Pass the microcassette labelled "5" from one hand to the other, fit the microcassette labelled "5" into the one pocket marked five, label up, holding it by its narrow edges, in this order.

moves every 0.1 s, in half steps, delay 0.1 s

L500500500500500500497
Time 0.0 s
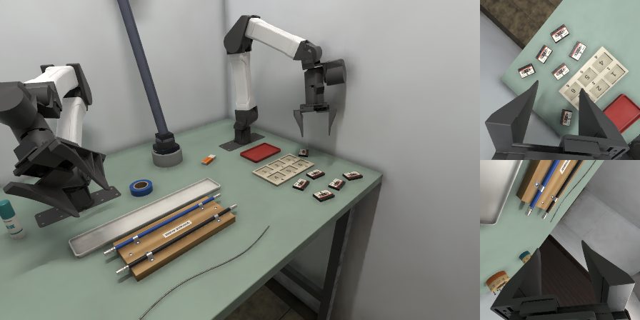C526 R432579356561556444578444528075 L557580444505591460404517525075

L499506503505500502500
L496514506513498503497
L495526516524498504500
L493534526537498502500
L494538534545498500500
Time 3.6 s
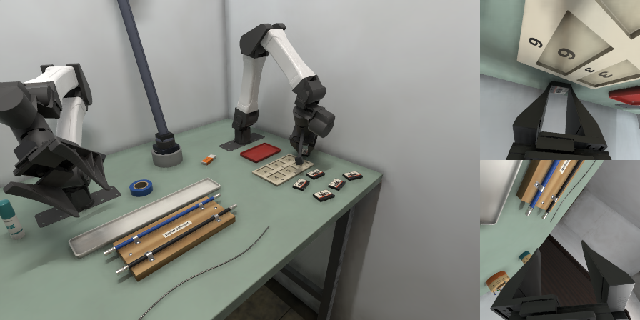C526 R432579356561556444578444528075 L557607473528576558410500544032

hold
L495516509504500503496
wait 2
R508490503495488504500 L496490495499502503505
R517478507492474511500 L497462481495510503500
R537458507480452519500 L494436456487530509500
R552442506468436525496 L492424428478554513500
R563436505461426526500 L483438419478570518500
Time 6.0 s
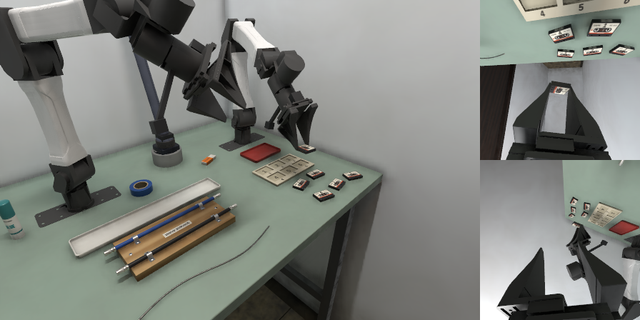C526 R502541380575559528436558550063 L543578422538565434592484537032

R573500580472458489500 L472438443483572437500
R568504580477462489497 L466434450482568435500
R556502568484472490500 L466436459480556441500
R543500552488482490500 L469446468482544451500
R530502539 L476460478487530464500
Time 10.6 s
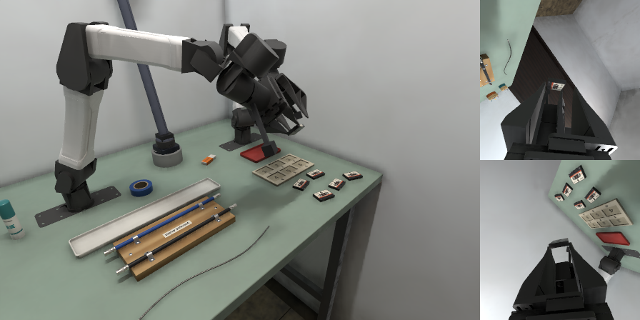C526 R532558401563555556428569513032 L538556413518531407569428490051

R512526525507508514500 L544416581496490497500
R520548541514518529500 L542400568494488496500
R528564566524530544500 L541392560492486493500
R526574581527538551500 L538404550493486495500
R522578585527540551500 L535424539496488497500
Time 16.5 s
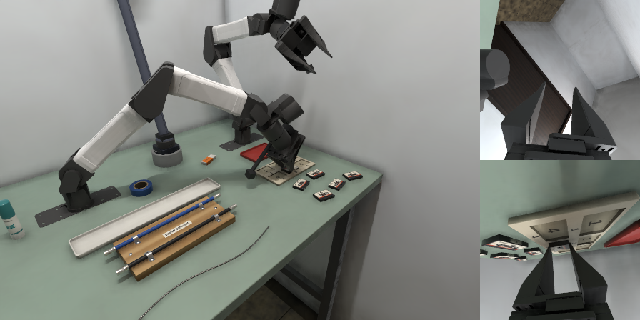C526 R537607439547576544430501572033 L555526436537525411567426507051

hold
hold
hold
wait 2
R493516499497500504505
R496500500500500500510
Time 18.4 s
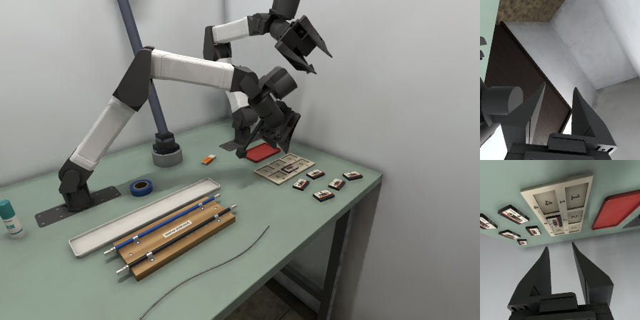C526 R529586435547576544430501572042 L555526436537525411567426507051

R456472488
R467484492
R484486495
R494484496
hold
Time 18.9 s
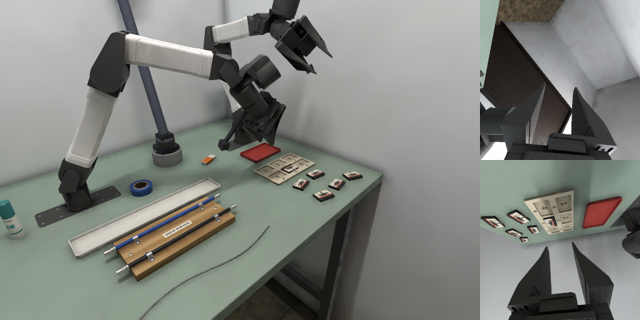C526 R520582433547577544431501572042 L555526436537525411567426507051

hold
hold
hold
hold
hold
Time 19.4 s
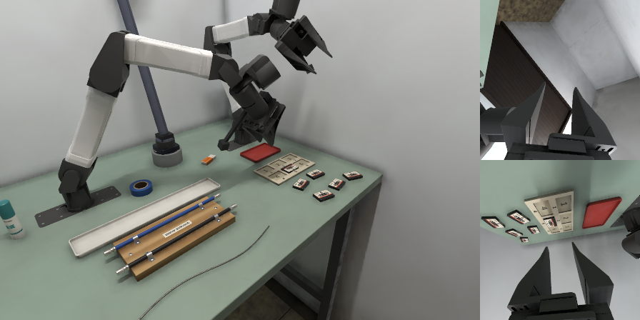C526 R520582433547577544431501572042 L555526436537525411567426507051

hold
hold
hold
hold
hold
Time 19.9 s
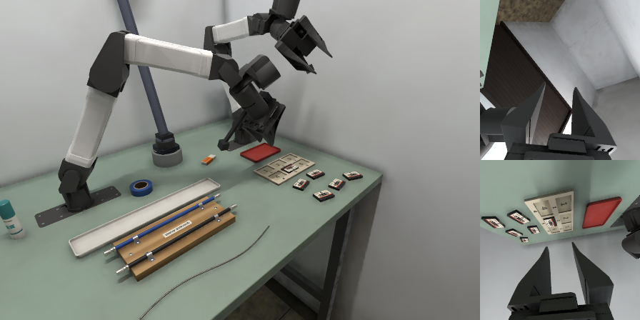C526 R520582433547577544431501572042 L555526436537525411567426507051

done
